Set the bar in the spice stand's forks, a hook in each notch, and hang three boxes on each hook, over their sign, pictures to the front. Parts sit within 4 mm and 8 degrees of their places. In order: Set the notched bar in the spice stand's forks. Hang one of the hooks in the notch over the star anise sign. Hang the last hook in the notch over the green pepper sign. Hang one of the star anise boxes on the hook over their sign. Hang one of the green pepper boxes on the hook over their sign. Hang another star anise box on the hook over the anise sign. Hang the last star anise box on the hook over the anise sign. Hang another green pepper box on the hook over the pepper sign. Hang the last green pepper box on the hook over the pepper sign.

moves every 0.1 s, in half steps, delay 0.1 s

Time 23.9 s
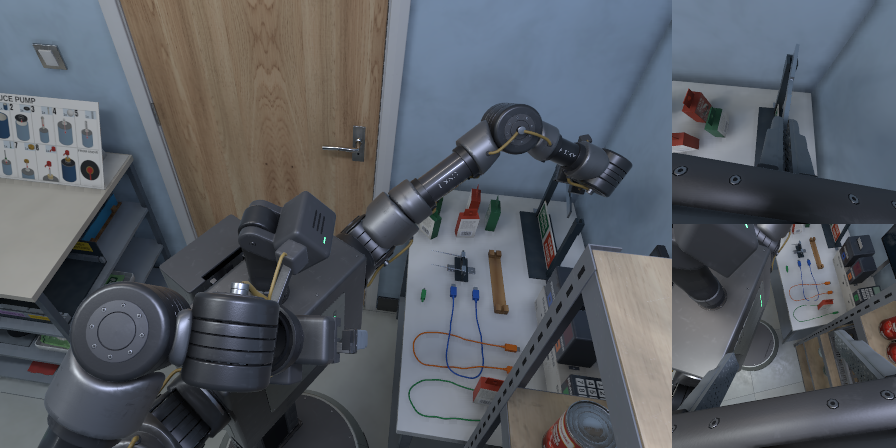C547 R492633325528583548596477484110e431618260 L659717494519569570596500474005e587645451

L524512509501482499500
hold
hold
hold
hold
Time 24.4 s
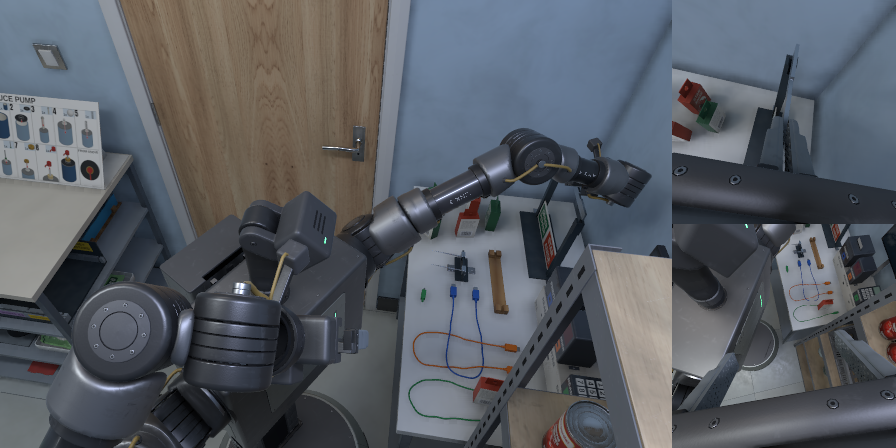C547 R492633325528583548596477484110e431618260 L663720496511569572599500484005e597655442

L500504503
L499510504503500500500
L497512506
L497510503
L497510500
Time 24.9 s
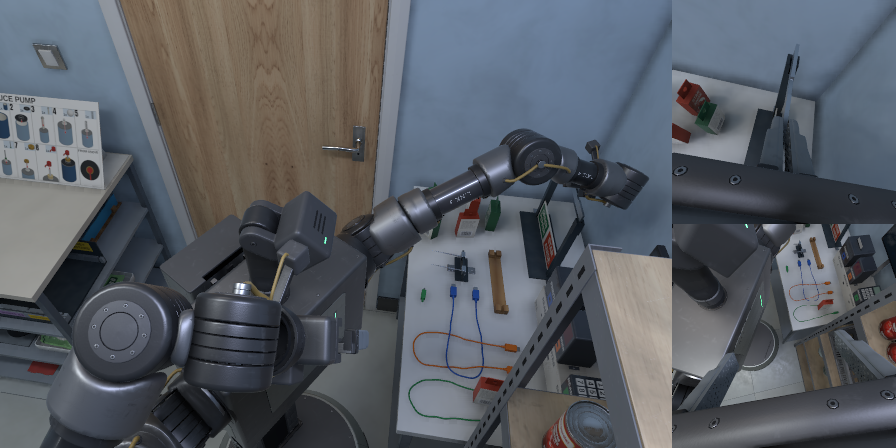C547 R493633325528583548596477484110e431618260 L663722497511568573599500484005e597656442

L499512499
L499518499
L500524500
L499524501
L499518501
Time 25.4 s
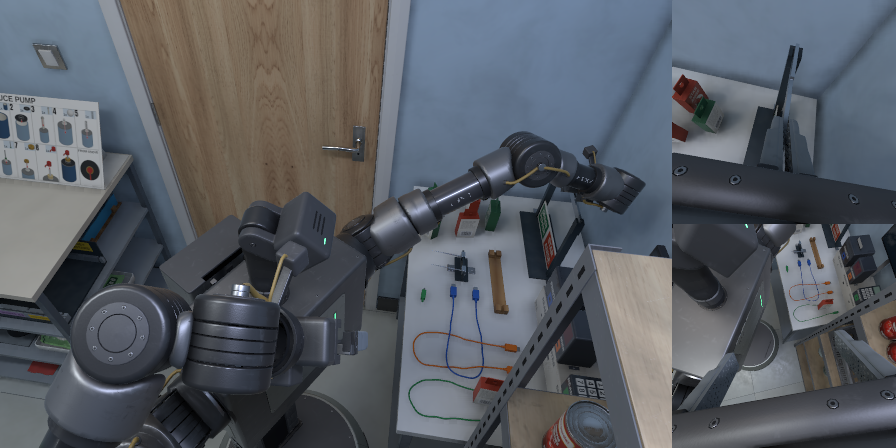C547 R493633325528583548596477484110e431618260 L663726496512568573599500484005e598658443

L497510500
hold
hold
L499500501501500501517
hold
hold
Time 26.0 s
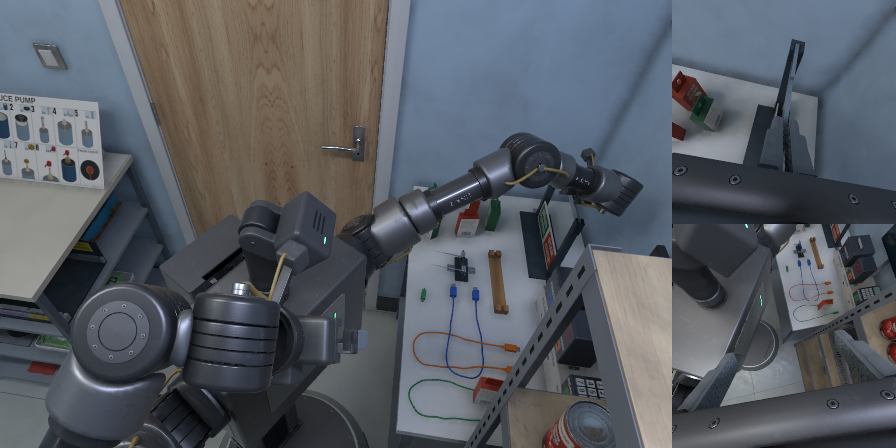C547 R492633325528583548596477484110e431618260 L663728496511568572599500485005e599659443

hold
L500500500
hold
L500496497
L497480489
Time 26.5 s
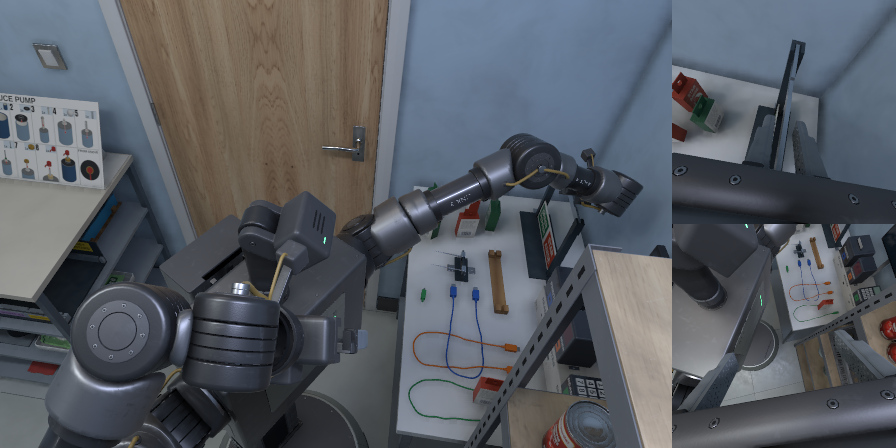C547 R492633325528583548596477484110e431618260 L663728497511568573599500485022e599659443

L494464480
L491460475
L484470474497500500500
L469480466
L450490456494500500500e470446502
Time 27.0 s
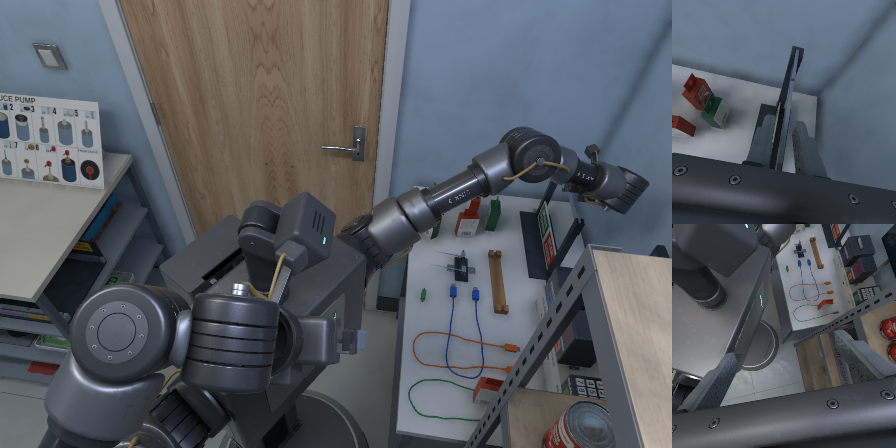C547 R492633325528583548596477484110e431618260 L661721491511568572599500484022e596654442

L427506446493498502500e462440505
L410520438490498502500e458438507
L399536435489500503500e461452518
L399544438489500503500
L402552444487500502500
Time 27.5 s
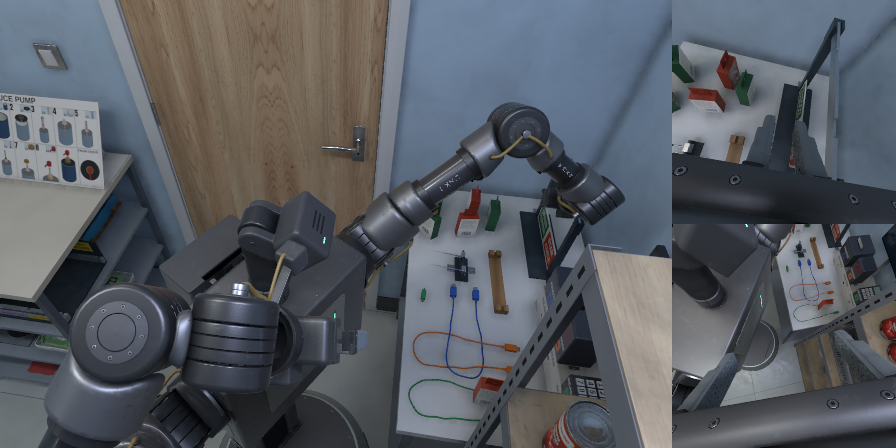C547 R492633325528583548596477484110e431618260 L641725477511573567599500484022e587640444

L403558445486498503500
L403562448486498503500
L403564448486500503500
L406568448486500503500
L409574451486500503500
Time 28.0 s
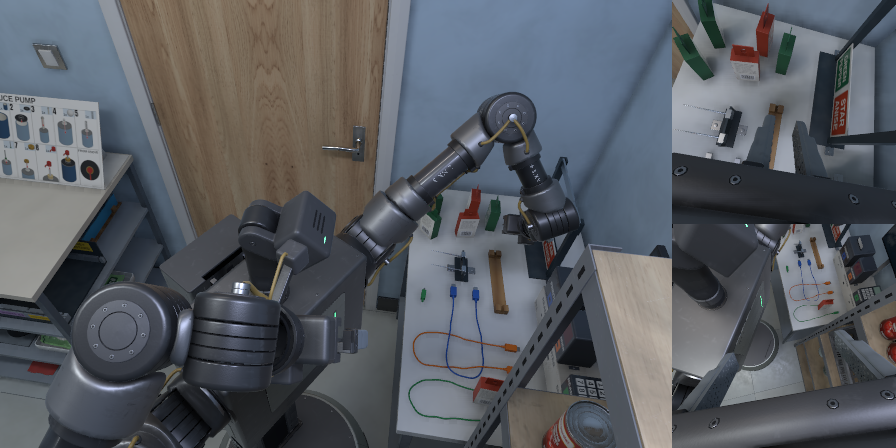C547 R492633325528583548596477484110e431618260 L615741462510581558599499484022e583640453

L419580457487498505500
L429582464489498503500
L448566476492500503500
L461548486493500502500
L464540494
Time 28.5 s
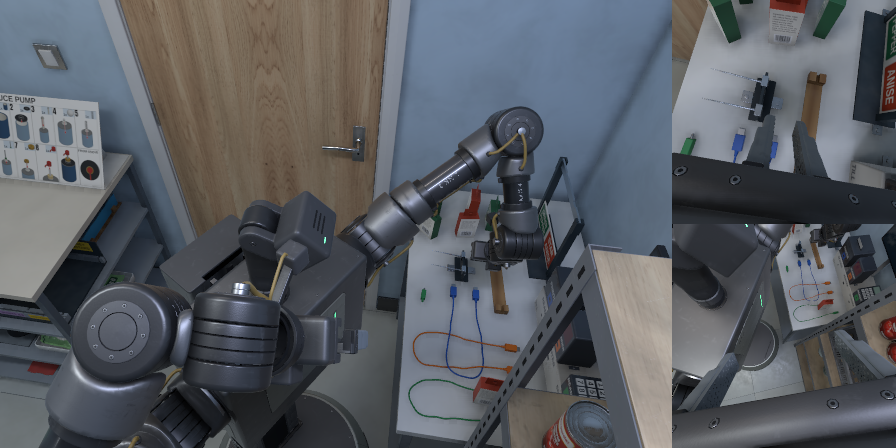C547 R493633325528583548596477484110e431618260 L600758455508585552599500484022e590649452

L460544498496500502500
L462542503496500502500
L469536504
L480520503
hold
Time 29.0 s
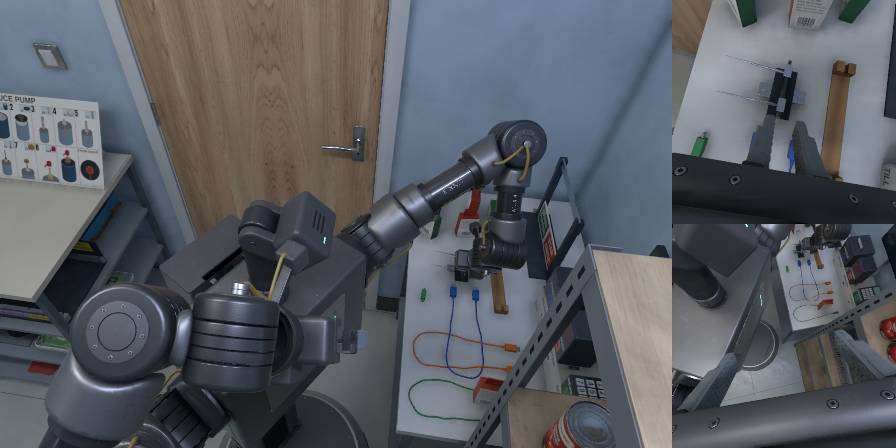C547 R493633325528583548596477484110e431618260 L592767455508586550599500485022e593656453

hold
hold
L500500500
L500510506
L502524516
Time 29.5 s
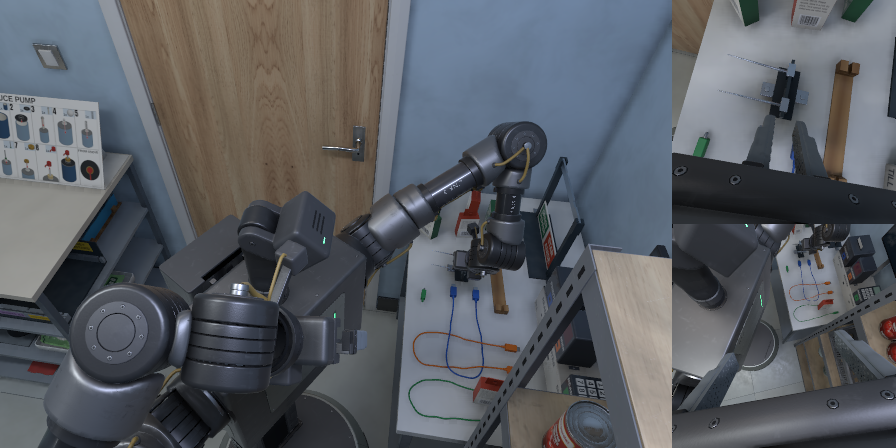C547 R492633325528583548596477484110e431618260 L591767455508587550599500484022e594657453

L502538524
L504550531
L504548528
L504538523
L502520513
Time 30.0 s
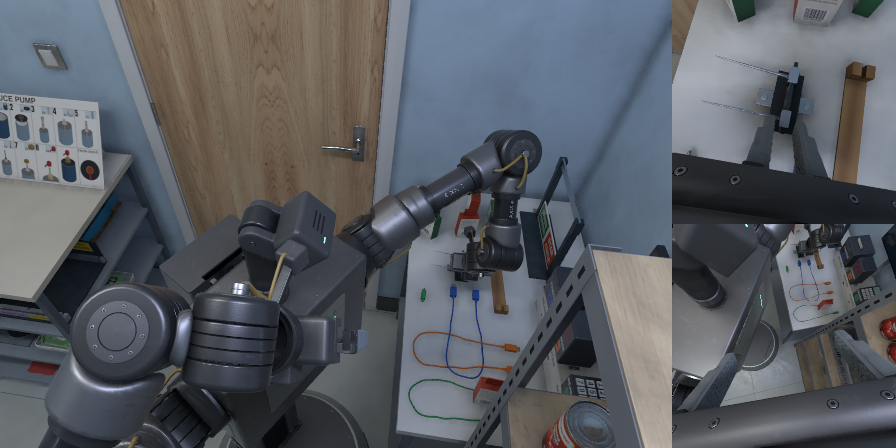C547 R493633325528583548596477484110e431618260 L592777461507587549599500485022e595666458

hold
L500500500
hold
L500500500499500499492
hold
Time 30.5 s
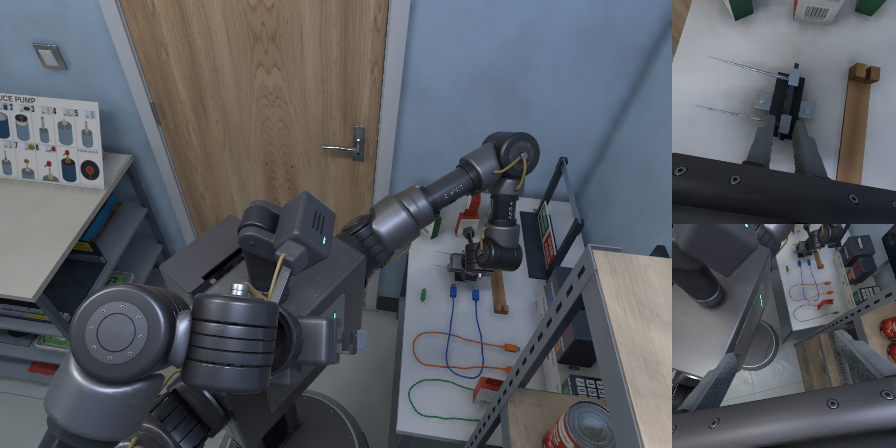C547 R492633325528583548596477484110e431618260 L592779462508587550599500484022e595668459

L500500500500500500500
hold
L499500499500500500495
hold
L500500500500500500496
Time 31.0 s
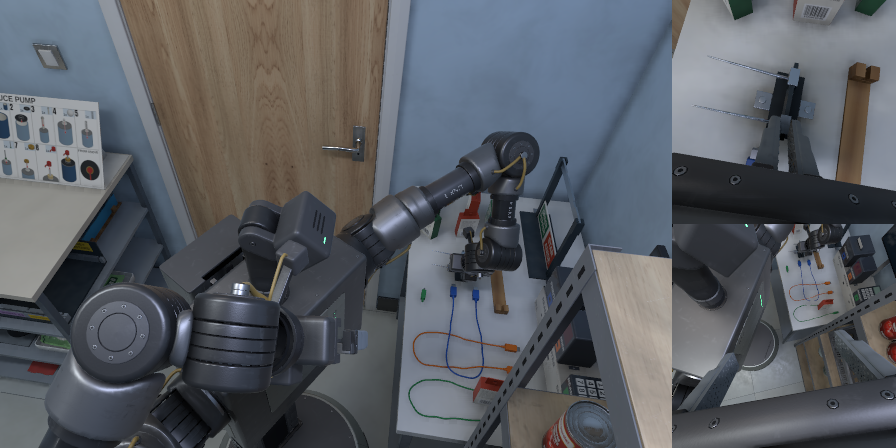C547 R493633325528583548596477484110e431618260 L592779462508587549599500484010e595668460

hold
L500490500500500500496
L499474499
L503454500e482454502
L511438502
L527422506
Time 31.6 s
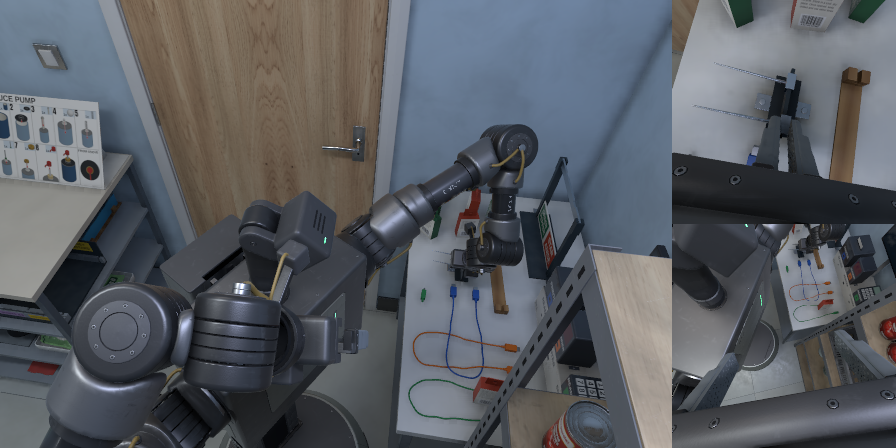C547 R493633325528583548596477484110e431618260 L593773462508587549599500484010e593664460

L546412510
L563406515
L576406519
L583410520
L586416520
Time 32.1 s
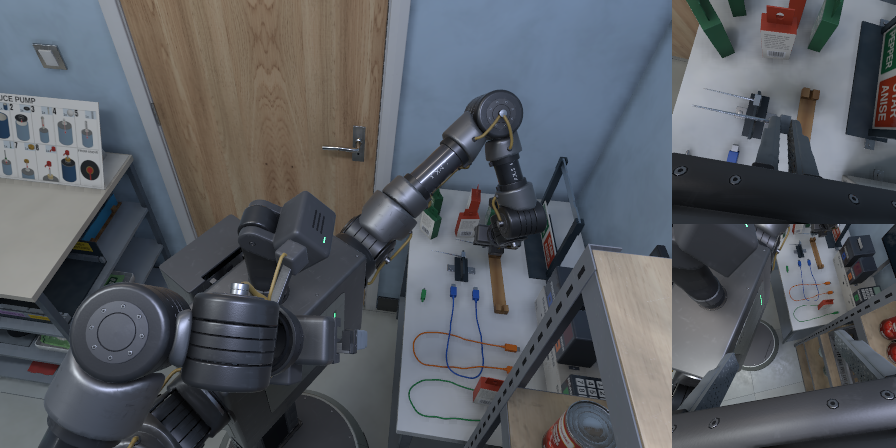C547 R492633325528583548596477484110e431618260 L606751465508587549599500485010e581646463

L588420520
L593424521
L595428521
L595430521e517484453
L597432522
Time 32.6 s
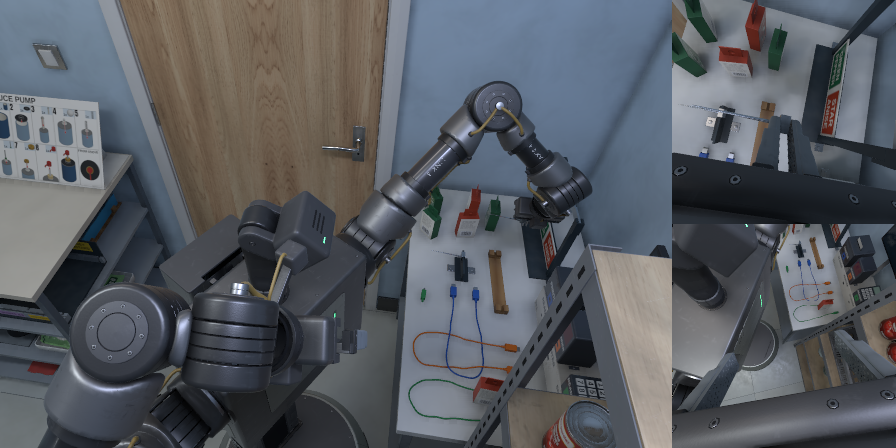C547 R492633325528583548596477484110e431618260 L631730471507587549599500485010e579637457

L601436524
L598448521
L593460521
L574476517
L553488514
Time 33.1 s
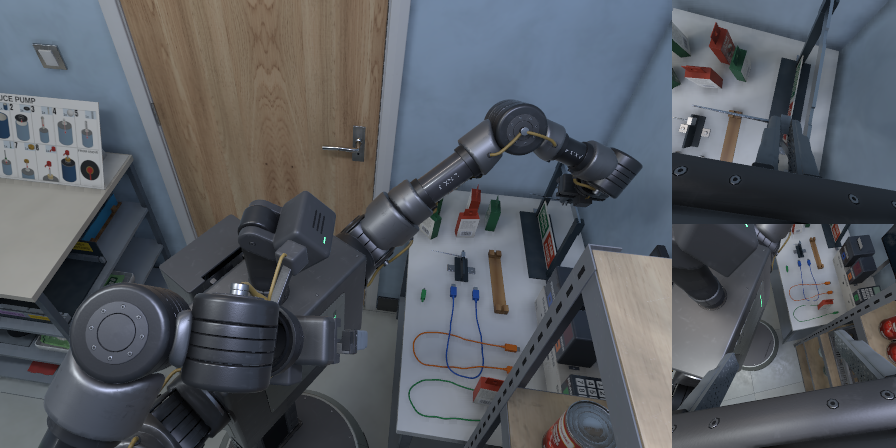C547 R493633325528583548596477484110e431618260 L654719476507587549599500485010e589641443

L536502509
L529516508
L521520506
hold
hold
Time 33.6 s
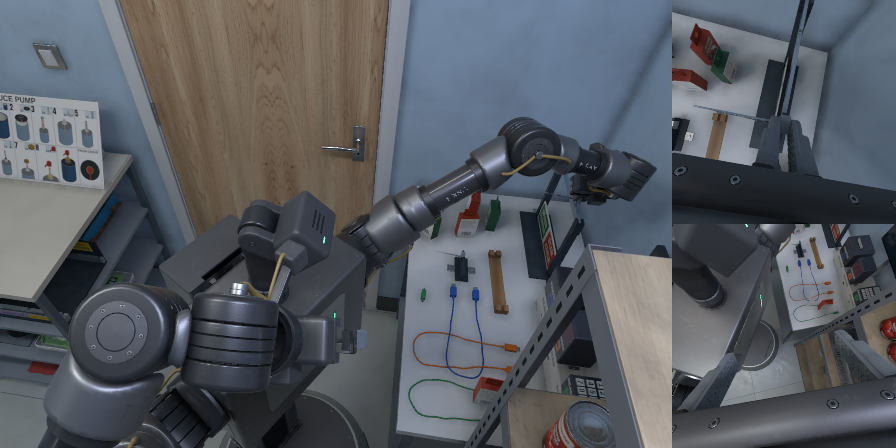C547 R492633325528583548596477484110e431618260 L661721478508587549599500484010e593647439

hold
hold
hold
hold
L500506503501500501500
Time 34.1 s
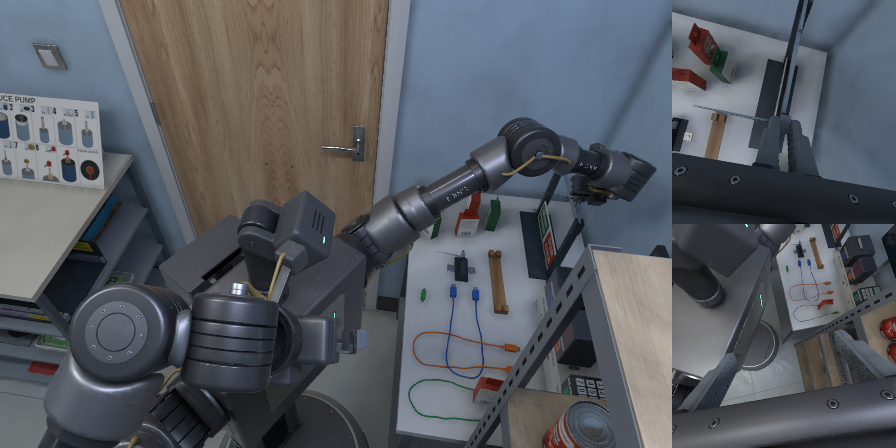C547 R492633325528583548596477484110e431618260 L661721478508587549599500484010e594647439

L497512503
L497516503
L500514500
L500516500
L499520499
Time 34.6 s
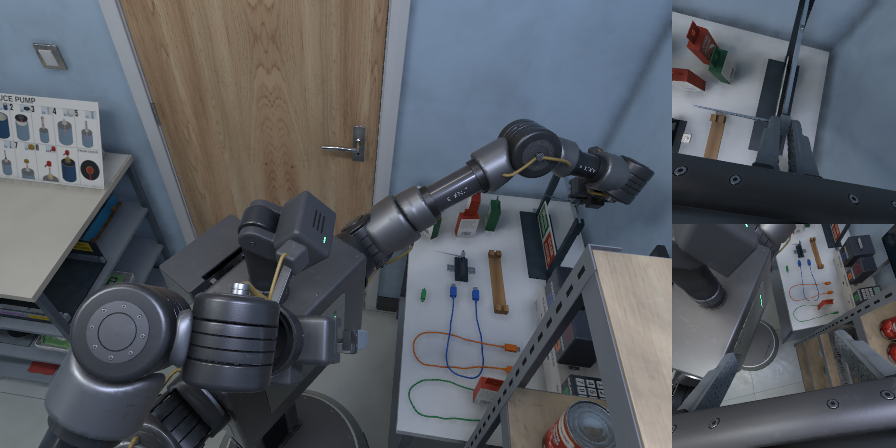C547 R492633325528583548596477484110e431618260 L661724479508586550599500485010e594648440

L499522499
L500520500
L500514500
hold
hold
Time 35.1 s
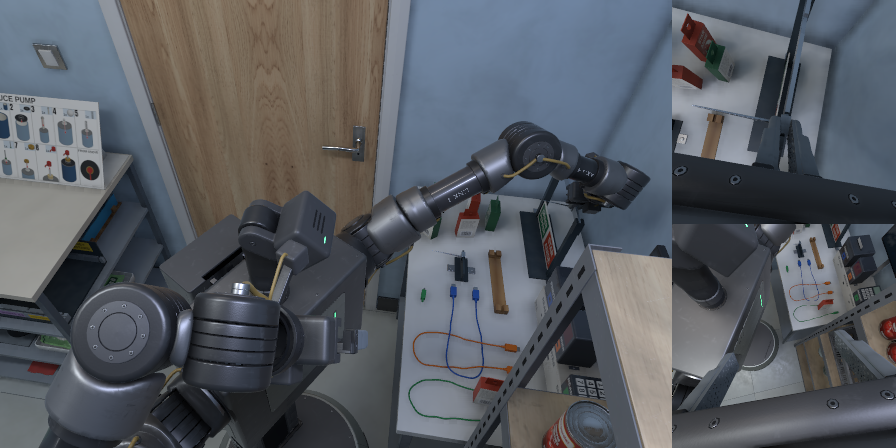C547 R492633325528583548596477484110e431618260 L661728479508586550599500485010e595650441

hold
hold
L500500500500500500513
hold
hold
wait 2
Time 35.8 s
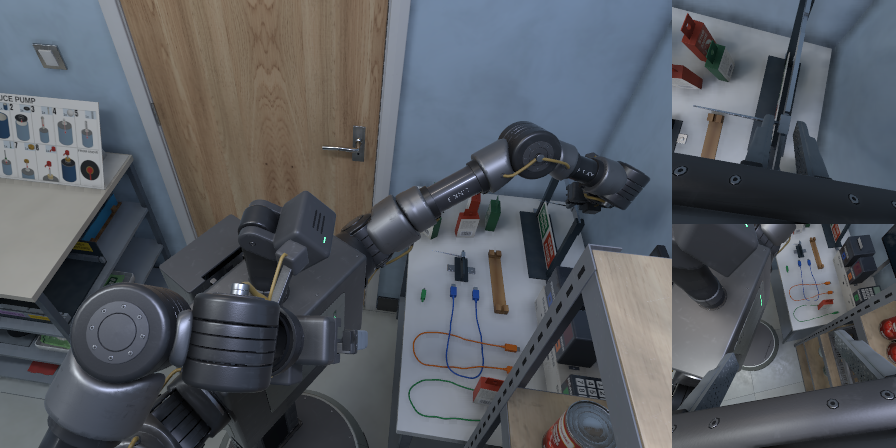C547 R492633325528583548596477484110e431618260 L661729479508586550599500484023e595650441

hold
L499490499
L498470496
L497458492
L491460489
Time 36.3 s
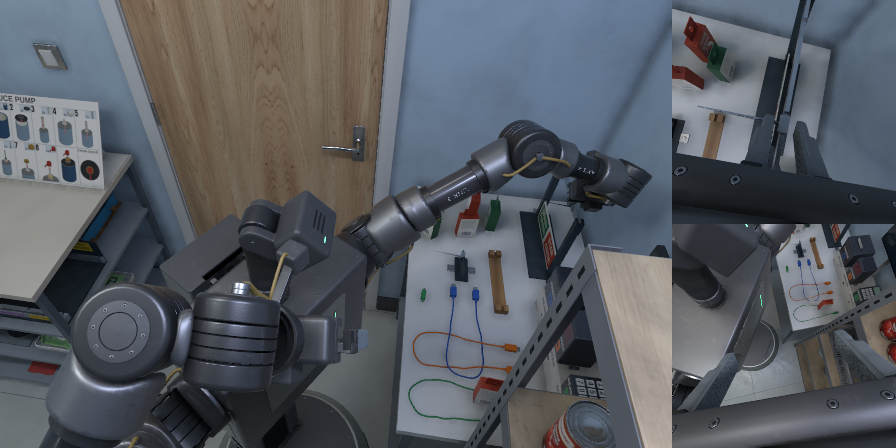C547 R493633325528583548596477484110e431618260 L660725478508586550599500484023e594649440

L477470487
L461482483503500500500
L441498478
L418518473506500500500
L404536471506500500500
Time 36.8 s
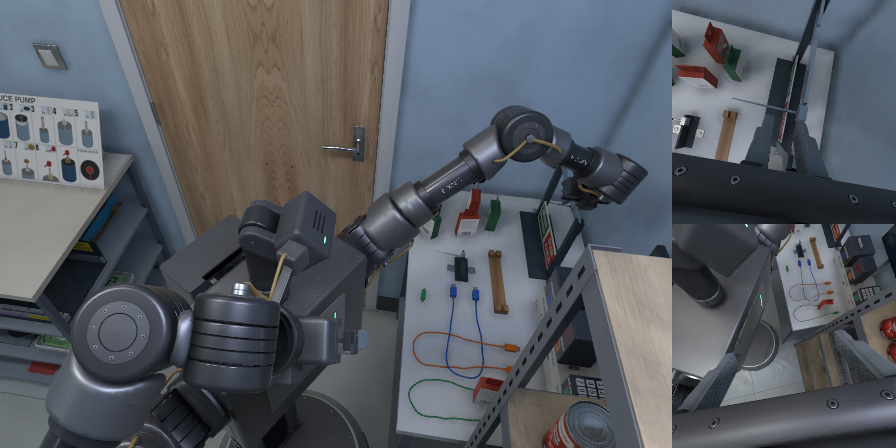C547 R493633325528583548596477484110e431618260 L651721474508586551599500484023e589641442

L401548471506500500500
L404556473506498500500
L404562476508498500500e492500517
L405566479508500500500e502508507
L407568482508500500500
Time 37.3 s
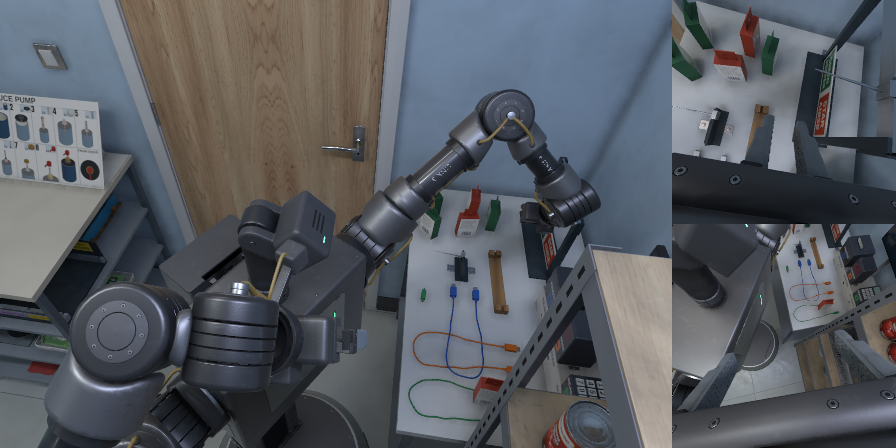C547 R492633325528583548596477484110e431618260 L627734467509582557599500485023e582637451

L410570482507500501500
L412572486507500501500
L418576489506500500500
L425580493506500500500
L439570498506500500500
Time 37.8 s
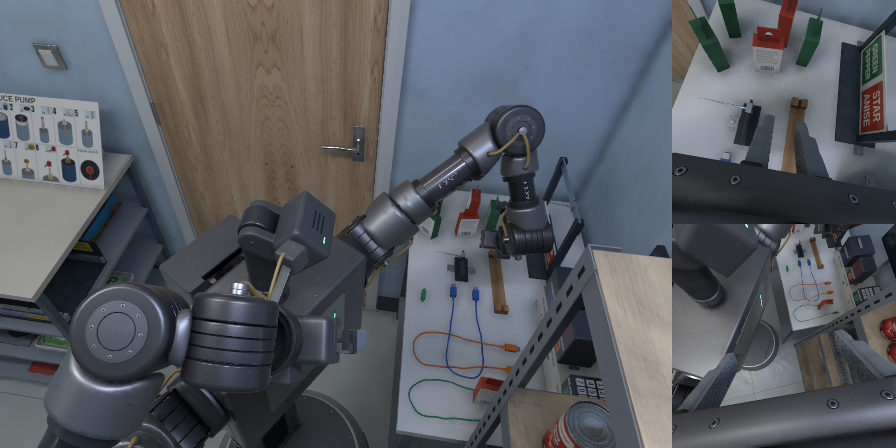C547 R492633325528583548596477484110e431618260 L604754463510578562599500484023e591647448

L458552501
L469540504
L471538508501500499500
L471540514
L475538515503500500500
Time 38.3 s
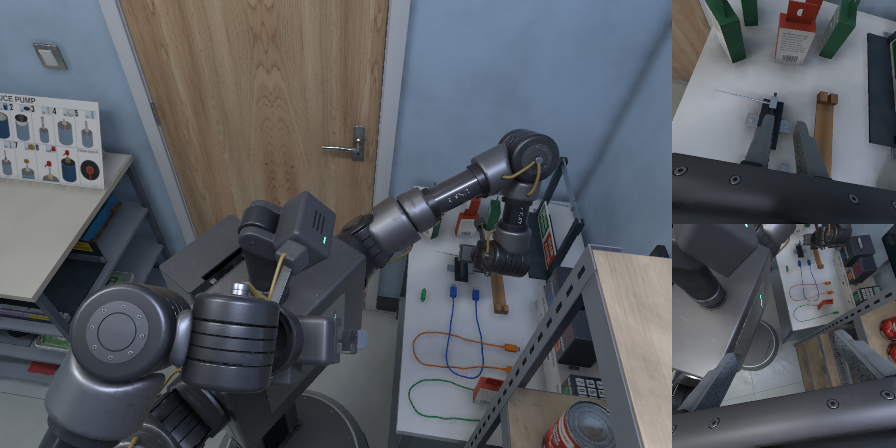C547 R492633325528583548596477484110e431618260 L596764464511576564599500484023e597656444

L483528512
L492514506
L497504503
hold
hold
